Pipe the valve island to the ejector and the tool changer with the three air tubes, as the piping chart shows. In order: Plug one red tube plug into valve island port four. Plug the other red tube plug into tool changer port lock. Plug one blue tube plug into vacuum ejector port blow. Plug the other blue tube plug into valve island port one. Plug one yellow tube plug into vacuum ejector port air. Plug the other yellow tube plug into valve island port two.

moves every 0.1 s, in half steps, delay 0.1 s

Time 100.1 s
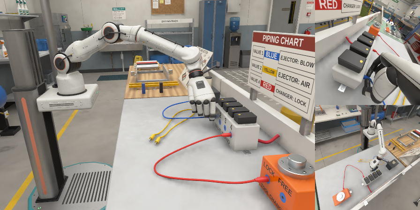C520 R558604492518598509504508400000t523553654i526580656m509564589r486560579l469559572e446511553

R522494515
R518494514
R518494514
R518494514
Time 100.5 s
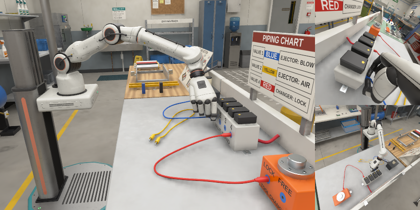C520 R559604492518598509503508400000t522553654i526581656m509564589r486560579l469559572e447513553

R516494514
R509496507
R502498502
R502500502
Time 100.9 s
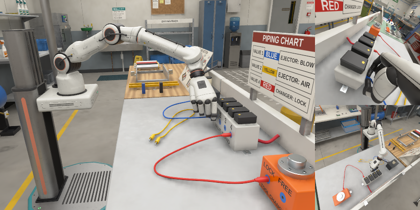C520 R559604492519598509504508400000t522554654i526581656m509564589r486560579l469559572e447513553

hold
hold
R500498504
R496498503
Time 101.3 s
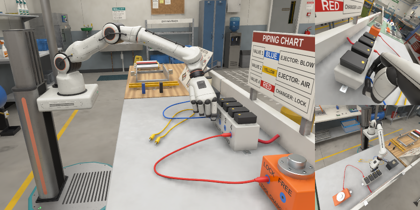C520 R559604492518598509504508400000t523553654i526580656m509564589r486560579l469559572e447512553

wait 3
R496498503
hold
hold
R498498502t503518490i504481489r500501500
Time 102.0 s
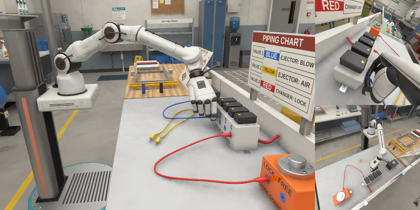C520 R559604492518598509505508400000t524553654i526580656m509564589r486560579l469559572e446511553

Rt501506497i501493497
R498498502t500499500i501500500r500499500
Rt500499500i500501500r500499500
Rt500499500i500502500
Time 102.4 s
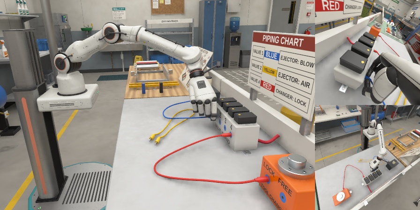C520 R559604492518598509505508400000t523551654i526582657m509564589r486560580l469559572e446511553

Rt500498500i499502500
R498500502t500495500i499505500m500499502r500500502l500499502
R498496502t501495500m500499508r500497504
R494480501t501497500m500499508r500498508l500499506
R487460507m500500509l502496506
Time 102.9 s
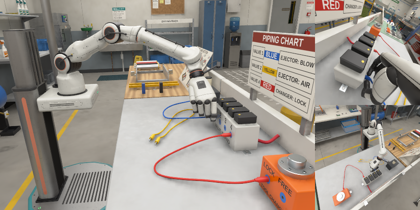C520 R558604492518598509505508400007t524546654i525587657m509563594r486558583l469558574e446512553

R471456525m500500504r500500504l501498507
R456462545i500499500m500500503r500500503l501499506
R444470564m500500503r500500503
R439478571r500500503
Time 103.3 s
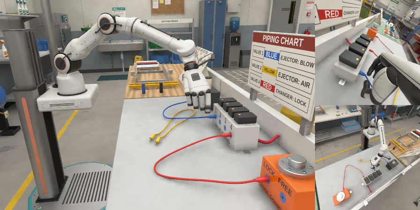C520 R552596498519598508505508400008t524546654i525588657m509563600r486557590l470555583e441501556

R434484577m500500503r499500503l500500501
R434486577m500500503r499500503l500500501
R439484575
R444486568m500499502r500500501
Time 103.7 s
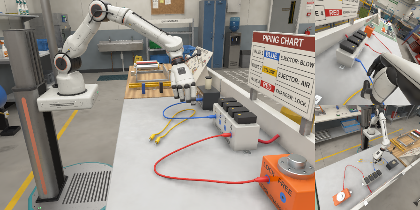C520 R538592515519598508505507400008t524546654i525587657m509562604r486557593l470555585e430485565

R449488560
R456490551
R465492542
R472494533
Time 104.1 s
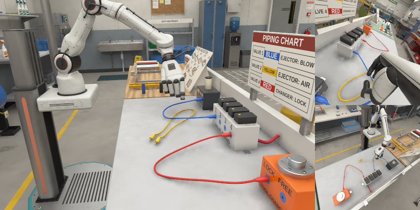C520 R528590527519598508505507400007t524546654i525587657m509561606r486557594l470555585e421477571

R482496518
hold
hold
hold
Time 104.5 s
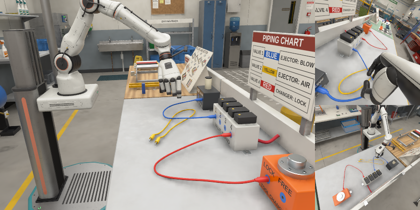C520 R525590530518598508505507400007t524546654i525587657m509561606r486557594l470555585e418475573

B500499500
B500493500
R498498500 B500482500
B500469500
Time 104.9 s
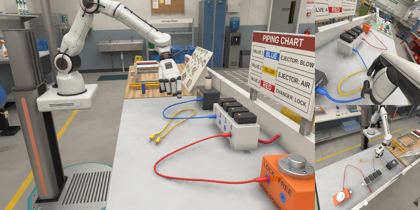C520 R525590529518598508505507400007t524546654i525587657m509561606r486557594l470555585e418475572

B500457500
B500448500
B500441500
B499437500
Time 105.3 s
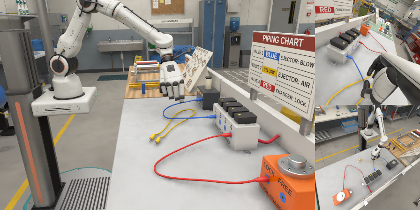C520 R527590509518598508505507400007t524546654i525587657m509561606r486557594l470555585e419475555

B499436500
B500437500
B500441500
B500447500
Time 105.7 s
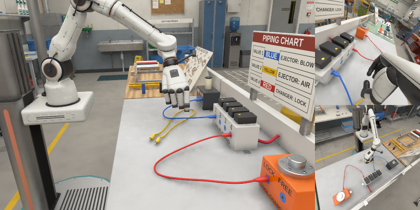C520 R529590482518598509505508400007t524546654i525587657m509561606r486557594l470555585e422475527

B500457500
B500468500
B500481500
hold
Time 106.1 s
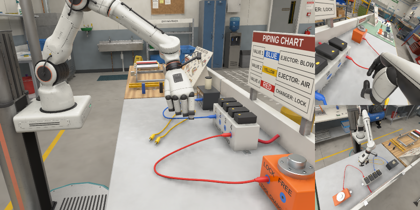C520 R531590464518598509505508400007t524546654i525587657m509561606r486557594l470555585e423475508

hold
B500500500
R494498499498508500500
R488500499498516500500
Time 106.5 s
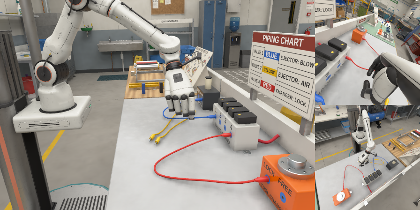C520 R531590464518598508504508400007t524546654i525587657m509561606r486557594l470555585e423475506

R484502502498522500500
R482502502496526502500
R482504502496530503500
R480504502496534503500
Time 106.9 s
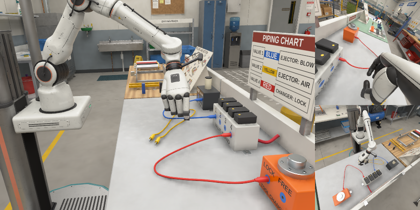C520 R528590464519598503487505401007t524546654i525587657m509561606r486557594l470555585e425476507

R477504503494536501500
R477504503494536503500
R478506501496536503500
R480506502496536503500
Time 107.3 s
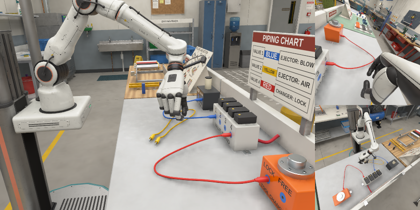C520 R523591464517598494461501408007t524546654i525587657m509561606r486557594l470555585e430479509

R480506502496536503500
R480506502497536506500
R480506500497536506500
R480506500497536506500
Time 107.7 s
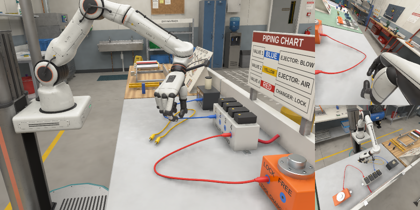C520 R519593464512599487437498422007t524546654i525587657m509561606r486557594l470555585e436484509

R480506500497536506500
R480508500497536506500
R480508500498536504500
R480506500498534504500
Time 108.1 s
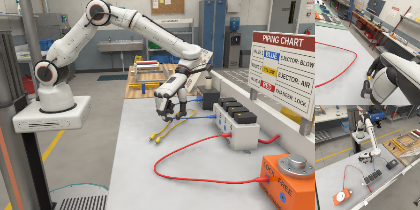C520 R515595464504598483419493442007t524546654i525587657m509561606r486557594l470555585e442490507

R480506500499534506500
R480506500499536506500
R480508498499536506500
R480508500499536506500
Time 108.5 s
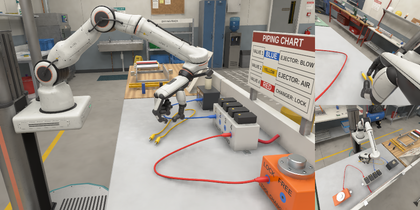C520 R510596464496598481407490466007t524546654i525587657m509561606r486557594l470555585e447496505

R480508500501536506500
R480506498501536506500
R482506498502534504500
R482508498502534504500
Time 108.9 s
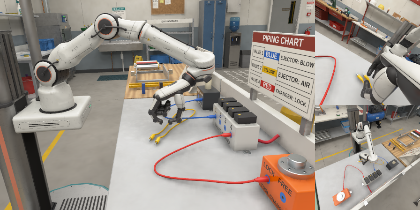C520 R506598464487598484401486492007t524546654i525587657m509561606r486557594l470555585e451503500

R482510500501536506500
R482512498501536506500
R484510498502532504500
R484508498502528502500
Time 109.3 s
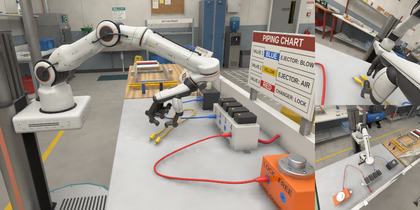C520 R502600464479597489403482518007t524546654i525587657m509561606r486557594l470555585e454510495

R488508499502524502500
R492510499502518502500
R496512500502514502500
R496512500502510502500
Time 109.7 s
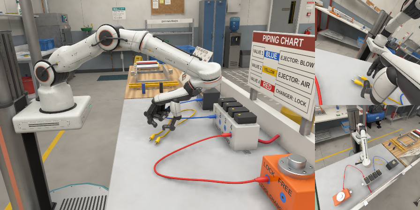C520 R500602464476597494408479534007t524546654i525587657m509561606r486557594l470555585e454513490

R496506500
hold
R498498502
hold
R498500500
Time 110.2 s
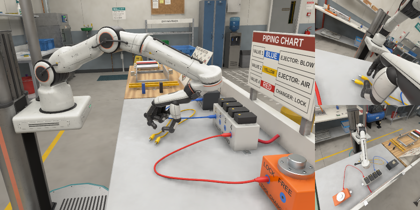C520 R500604464475597495409479537007t524546654i525587657m509561606r486557594l470555585e455515489

R499510494500498500500
R497518488500496498500
R496524483500494498500
R496522485498494500500
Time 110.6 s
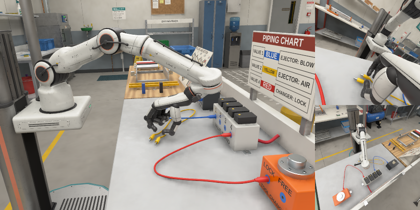C520 R500607462476597495409479535007t524546654i525587657m509561606r486557594l470555585e455517488

R499526492
R500526500
R502522500500500498500
R504514498
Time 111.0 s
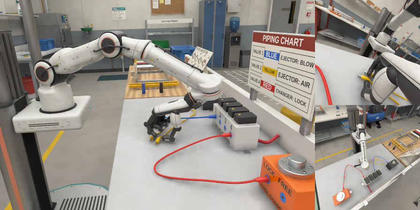C520 R500613460475597494408479533007t524546654i525587657m509561606r486557594l470555585e456520488

R502506498
hold
Rt500500501
hold
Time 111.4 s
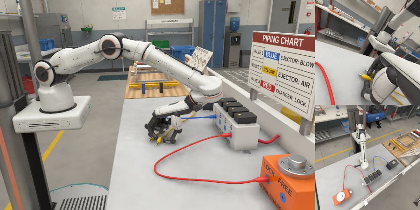C520 R501614460476597494408479533007t524546654i525587657m509561606r486557594l470555585e457522487

hold
R496500502t500502500i501497500
R492500503t500505500i501494500
R490500503
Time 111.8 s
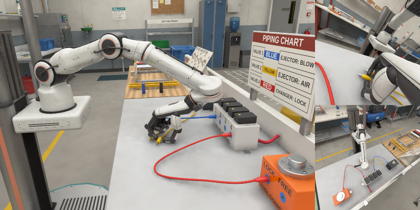C520 R500614460476597494408479533005t525547654i526586657m509561606r486557594l470555585e457521487

R492498503i500494499
Rt500502498i500495497m500500499r500500499
Rt502513493i503486492m500500496r500501496l501501497
Rt503522487i505479486m500499495r500500496l501501496
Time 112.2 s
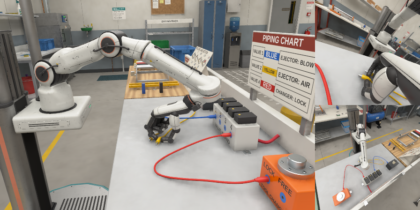C520 R499614460476597494408479533000t524550654i526581656m509561605r486557593l470556585e456520488

Rt504524487i505478486m500500495r500500496
R498496502t503525487i505477486m500500495r500500496l501501496
R498492502m500500495r500501496
R498484500m500500496r500501496l501501497
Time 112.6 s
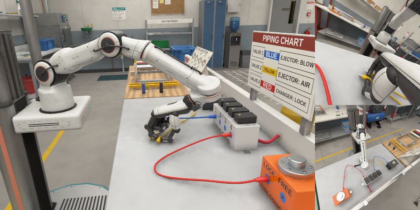C520 R499614460476597494408479533000t524552653i526580655m509561598r486557588l470557579e456520488

R498478500m500500496r500501496l500501497
R498472500m500500496r500501496l500501497
R498470502m500501496r500501496l500501497
R498474502l500501497
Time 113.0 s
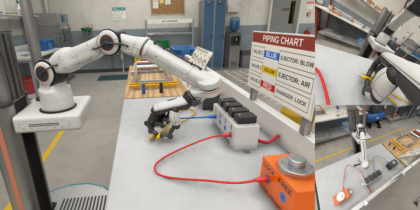C520 R499609460476597494408480533000t524552653i526580656m510561592r486559583l470559575e455517488

R498480500m500502498r499501498
R498488500
Rm500501498r499502499l500500499
R496498502
